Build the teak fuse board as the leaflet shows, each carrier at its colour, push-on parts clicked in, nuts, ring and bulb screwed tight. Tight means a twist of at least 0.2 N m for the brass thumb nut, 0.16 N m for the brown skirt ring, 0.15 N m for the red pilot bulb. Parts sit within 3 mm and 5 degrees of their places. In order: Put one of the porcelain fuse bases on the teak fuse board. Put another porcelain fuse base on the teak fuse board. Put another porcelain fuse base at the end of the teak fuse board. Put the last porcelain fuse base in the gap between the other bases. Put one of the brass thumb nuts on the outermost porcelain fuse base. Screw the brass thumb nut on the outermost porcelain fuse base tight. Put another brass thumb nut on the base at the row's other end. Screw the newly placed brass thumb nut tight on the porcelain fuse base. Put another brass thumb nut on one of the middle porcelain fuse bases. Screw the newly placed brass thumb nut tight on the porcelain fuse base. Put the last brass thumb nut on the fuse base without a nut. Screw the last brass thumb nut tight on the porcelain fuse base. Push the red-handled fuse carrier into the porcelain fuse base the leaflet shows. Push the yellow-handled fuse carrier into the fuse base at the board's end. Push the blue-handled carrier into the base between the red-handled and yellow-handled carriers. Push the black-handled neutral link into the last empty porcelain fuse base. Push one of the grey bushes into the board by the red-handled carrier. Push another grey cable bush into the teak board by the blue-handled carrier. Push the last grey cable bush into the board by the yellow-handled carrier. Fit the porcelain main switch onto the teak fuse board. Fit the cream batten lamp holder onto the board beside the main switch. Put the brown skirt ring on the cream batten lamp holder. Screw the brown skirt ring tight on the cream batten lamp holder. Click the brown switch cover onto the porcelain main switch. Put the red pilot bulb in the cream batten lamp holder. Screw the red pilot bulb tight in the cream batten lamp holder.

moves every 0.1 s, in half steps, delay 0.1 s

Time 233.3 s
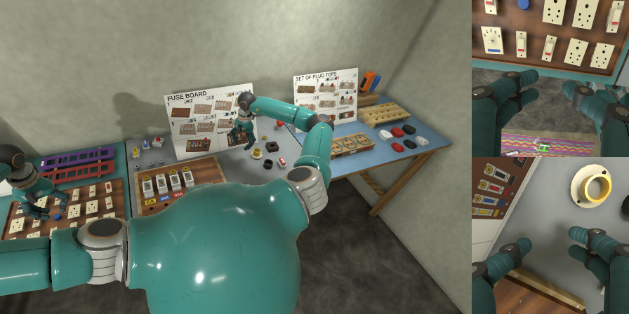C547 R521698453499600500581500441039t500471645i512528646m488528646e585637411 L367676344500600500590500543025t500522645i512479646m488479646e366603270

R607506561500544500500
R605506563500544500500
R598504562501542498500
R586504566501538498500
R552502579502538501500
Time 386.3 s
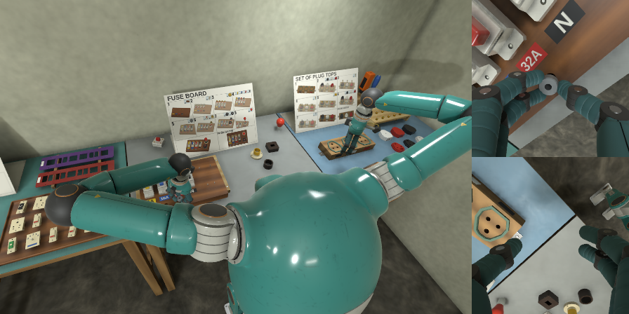C547 R626676432500600500463501407062t500460645i512539647m488540647e671597376 L455705378488599512586516451011t500515645i512485646m488488646e411628320

hold
hold
hold
L502502501
L500506500
L500510500
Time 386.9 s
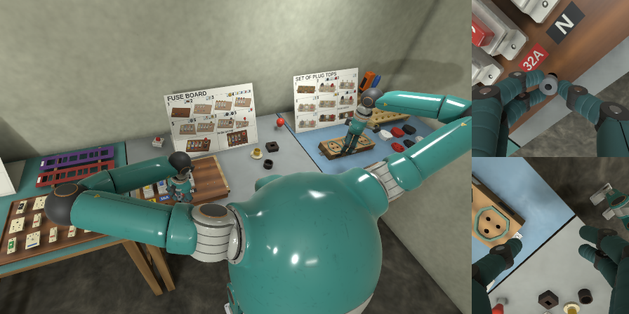C547 R626676432500600500463501407062t500460645i512539647m488540647e671597376 L455705378488599511586516451011t500515645i512485646m488488646e411628321

L500510500
L500508500
L498508499
L500508500
L500508500
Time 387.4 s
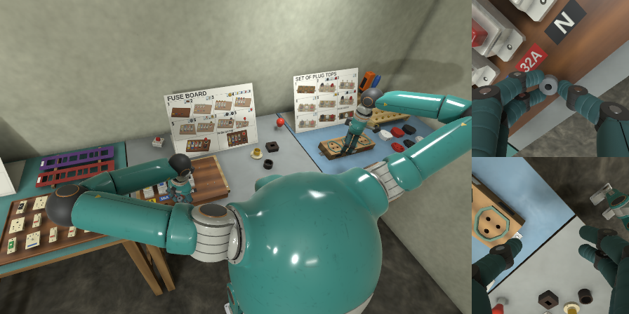C547 R626676432500600500463500407062t500460645i512539647m488540647e671597376 L455707378488599511586516451011t500515645i512485646m488488646e411629321

hold
Lt500489496i500511496m500506498
Lt500488495i500512496m500507498
hold
Lt500488495i500512495m500508497
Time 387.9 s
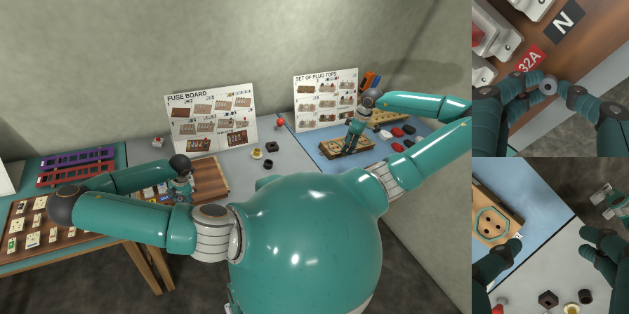C547 R626676432500600500463500407062t500460645i512539647m488540647e671597376 L455707378488599511586516451011t500514645i512485647m488488647e411630321

Lt500494498i500506498m500504499
Lt500501500i500501500m500500499
Lt500502500i500499500m500498500
L500500500t500503500i500498500m500497500
L500496500t500504500i500497499m500496500
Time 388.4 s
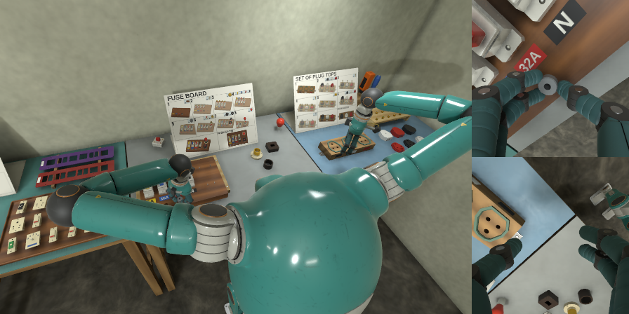C547 R626676432500600500463500407062t500460645i512539647m488540647e671597376 L455707378488599511586516451013t500515645i512483647m488487647e411630321

L500488500t500509501i500493500m500490500
L503482499497500497500t500510501i500491500m500489500
L510486495491500490500t500507501i500494500m500492500
L515494493486500486500t500503500
L518502492485500484500
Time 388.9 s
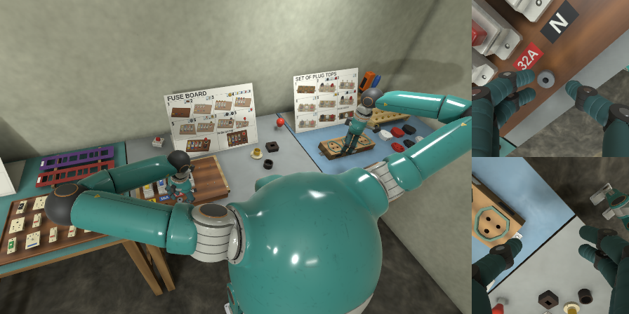C547 R626676432500600500463501407062t500460645i512539647m488540647e671597376 L457705377494600506587508451034t500526646i512475647m488475647e411628321

L515502495488500487500
L508502496494500493500
hold
L500500500
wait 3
L500502500
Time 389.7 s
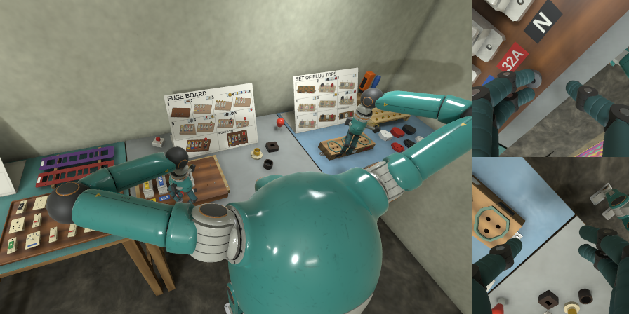C547 R626676432500600500463500407062t500460645i512539647m488540647e671597376 L459705376500600500587500450034t500526645i512475647m488475647e411628322

L500506500
L500510500
L500510500
L501514498
L501516498
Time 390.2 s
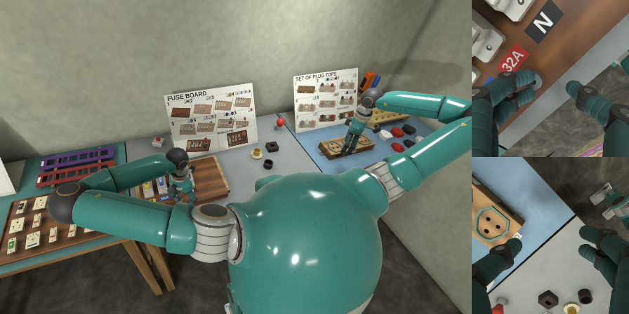C547 R626676432500600500463500407062t500460645i512539647m488540647e671597376 L459706377499600501587501450033t500526645i512476646m488476646e411629322

L503520499i500499501
L503522499
L499500502500500500500i500498502m500498502
L501500498499500497500m500497502
L500502500m500497502
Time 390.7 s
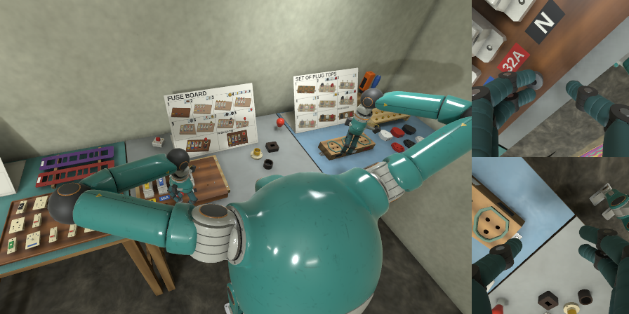C547 R626677432500600500463500407062t500460645i512539647m488540647e671597376 L459706377498600501587502451034t500526645i512475647m488475647e411629322

Lm500499501
hold
hold
L501488496497502497500
L501468498497500497500t500501500i500499500m500498500
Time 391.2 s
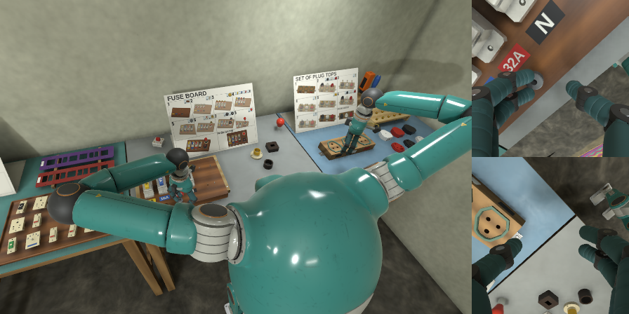C547 R626676432500600500463500407062t500460645i512539647m488540647e671597376 L459705376500600500587500450035t500526645i512474647m488474647e411629322

R500500500 L492442510498492499500m500499499
L481430523500484500500m500500499
L461438547500478500500
L441456572500472500500
L429482587500470500500
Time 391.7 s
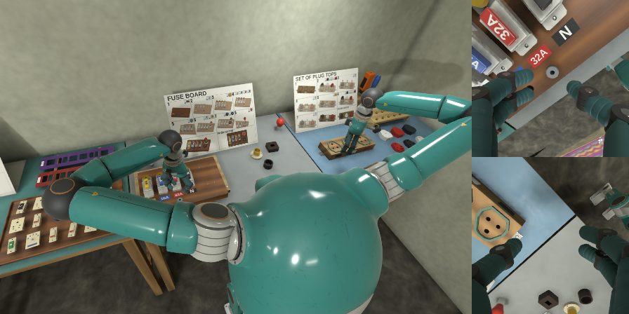C547 R626676432500600500463501407062t500460645i512539647m488540647e671597376 L453691384500600500592500462036t500527645i512474647m488474646e411623321

L425504592500472500500
L425518592500472500500e512518554
L426524590500470500500
L427530588502470501500
L427534588501472503500
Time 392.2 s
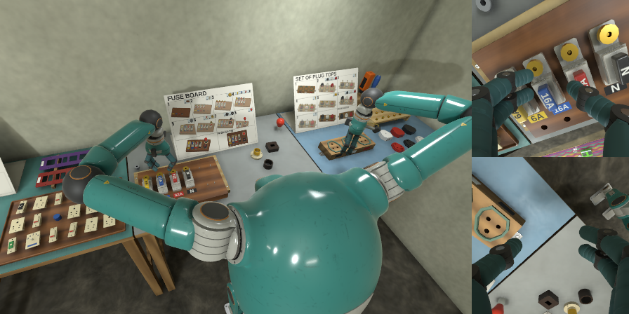C547 R626676432500600500463501407062t500460645i512539647m488540647e671597376 L431694410501600500600499491036t500527645i512474647m488474646e415629337

L430534585501472503500
L437532577501474503500
L446530563501478503500
L461528547501484503500
L476522530501492503500
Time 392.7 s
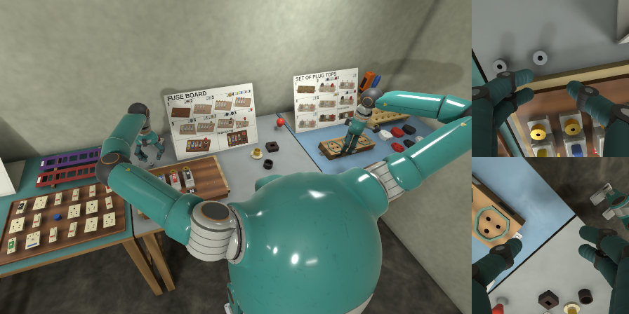C547 R626676432500600500463501407062t500460645i512539647m488540647e671597376 L416702428501600499599499513036t500527645i512474647m488474646e424636355

L488518515501496503500
L493510506
hold
hold
hold
L501514498
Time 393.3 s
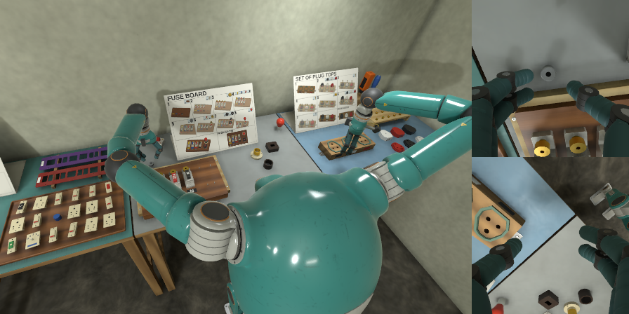C547 R626676432500600500463501407062t500460645i512539647m488540647e671597376 L414704430500600500599500515036t500527645i512474647m488474646e426637357

L499526497
L499538497
L498540499
L500534500502502501500
L500520500
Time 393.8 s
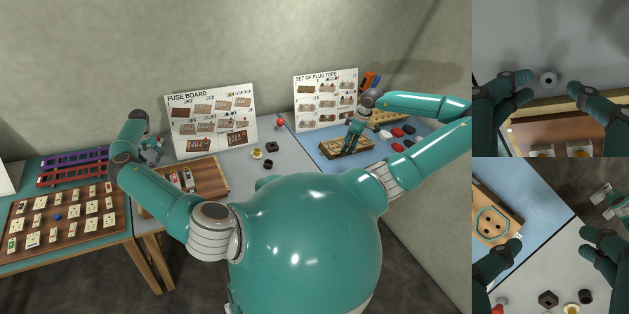C547 R626676432500600500463500407062t500460645i512539647m488540647e671597376 L414711430500600500599500515036t500527645i512474647m488474646e427640357

L500508500500500500500
hold
hold
hold
Lt500495500i500506499m500505500
L500502500
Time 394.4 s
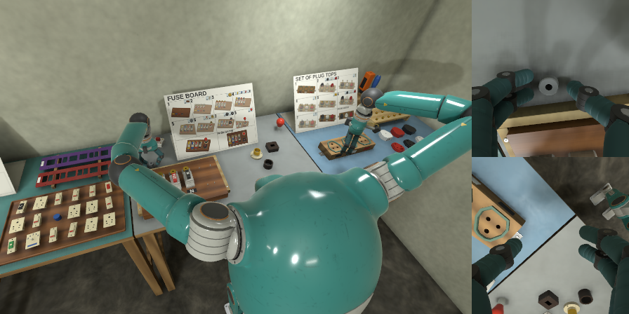C547 R626676432500600500463500407062t500460645i512539647m488540647e671597376 L414714430500600500599500515036t500527645i512474647m488474646e427642358

Lt500495500i500506500
Lt500495500i500505500m500505500
Lt500495500i500504500m500505500
Lt500495500i500505500
Lt500495500i500505500m500505500
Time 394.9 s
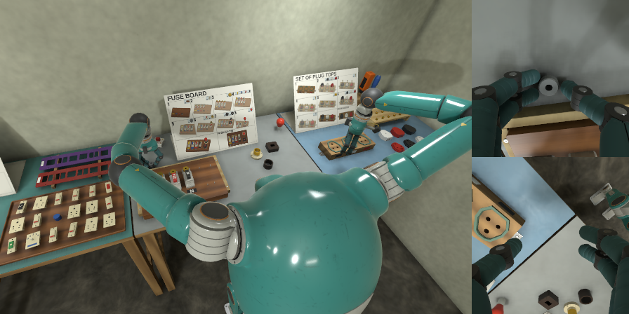C547 R626676432500600500463500407062t500460645i512539647m488540647e671597376 L414714430500600500599500515021t500519645i512481647m488481646e427642358

Lt500495500i500505500m500505500
Lt500501500i500501500
Lt500501500m500502500
Lt500494498i500505498m500503499
Lt500488496i500508497m500505498
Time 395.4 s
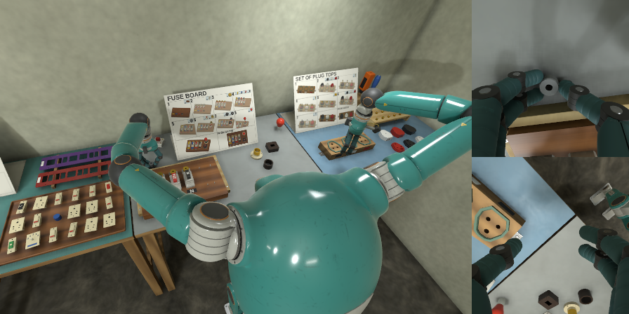C547 R626676432500600500463500407062t500460645i512539647m488540647e671597376 L414714430500600500599500515016t500518646i512484647m488485647e427642358

hold
Lm500506497
Li500509497m500506498
hold
hold
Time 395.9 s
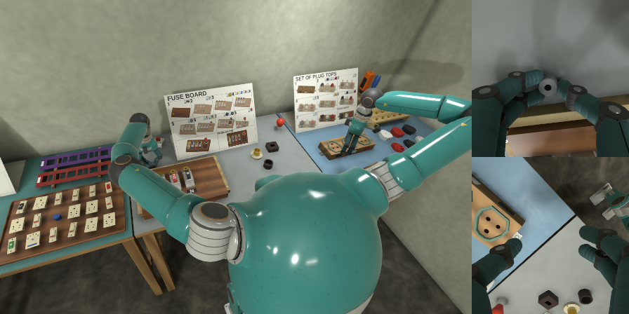C547 R626676432500600500463500407062t500460645i512539647m488540647e671597376 L414714430500600500599500515012t500515645i512485647m488487646e427642358

L500484500
L501464498500502500500
L505440491500508500500t500490496
L511428476500516500500i500510497
L523424451500524500500
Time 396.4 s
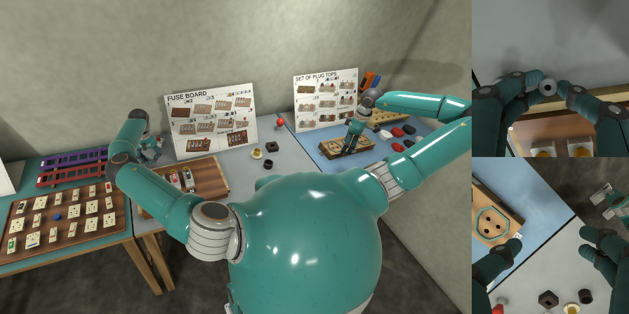C547 R626676432500600500463500407062t500460645i512539647m488540647e671597376 L414707429500600500599500512011t500514645i512485647m488487646e425638356

L535430428500528500500t500489495i500511496m500505498
L544448410500528500500t500488495i500512496m500506498
L550468401498528499500i500513495
L553482394499530497500
L553490394499530497500
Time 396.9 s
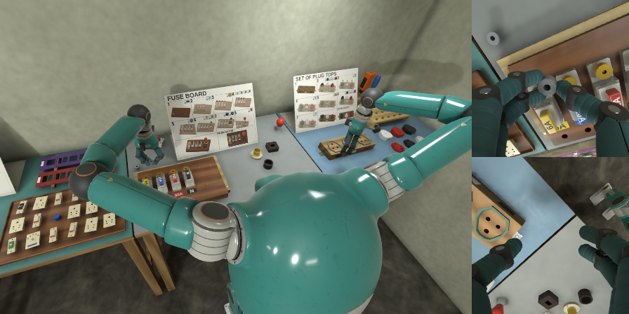C547 R626677432500600500463500407062t500460645i512539647m488540647e671597376 L425691407499600501599501485010t500514645i512484647m488488646e413626330

L553502394498528499500e486470418
L551512397498528499500e492472424
L548530405497528497500e495484434
L542544417497526497500e498492448
L527552444499520497500
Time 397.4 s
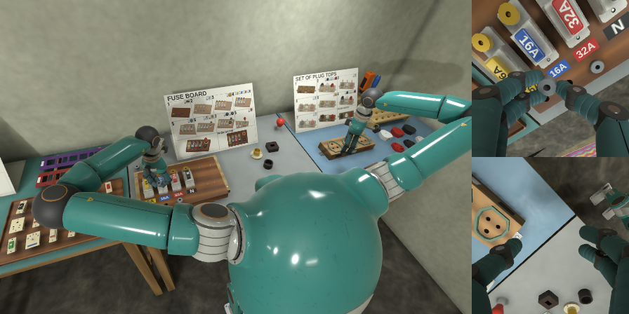C547 R626677432500600500463500407062t500460645i512539647m488540647e671597376 L439694380500600501591500460010t500513645i512484647m488489645e411621311

L516550468500516500500
L507540486498510499500
L503524497
L500512500500502500500
hold
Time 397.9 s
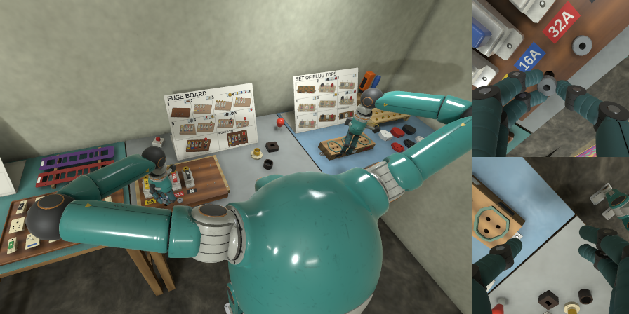C547 R626677432500600500463500407062t500460645i512539647m488540647e671597376 L442704374500600500587500450009t500513645i512484647m488490645e410623310

Li500514494m500502499
hold
hold
L500504500
L501508498
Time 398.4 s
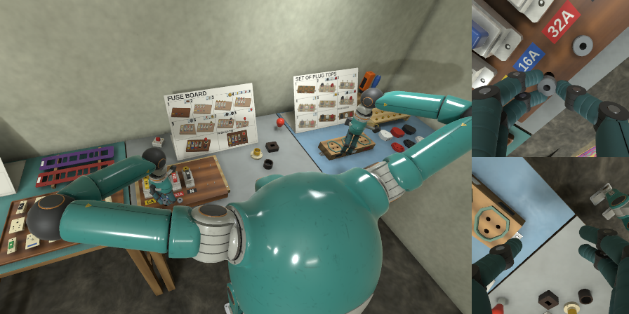C547 R626676432500600500463500407062t500460645i512539647m488540647e671597376 L442704374500600500587500450009t500513645i512484647m488490645e410623310

L503508499
L502508501
L500508500
L498508499
L500508500
